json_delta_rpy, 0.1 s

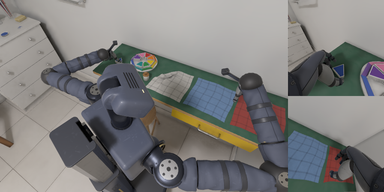R 576 -221 997, 0 0 -100, 100 0 0, 25, tips 15 19 125, 15 75 126, 7 44 74, -10 40 66, -21 39 60. L 389 568 884, 54 -8 -84, -18 -98 -2, 41, tips 15 -9 124, 15 -85 125, 6 -44 75, -9 -40 66, -21 -39 60. Base. Camera -58 -277 1643, 37 47 -80, 74 -67 -5

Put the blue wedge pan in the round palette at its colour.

{"right": {"grip": 0.27}, "left": {"position": {"x": 2.0, "y": 0.6, "z": -0.3}, "rotation": {"roll": 0.9, "pitch": 4.0, "yaw": 0.3}, "grip": 0.42}}
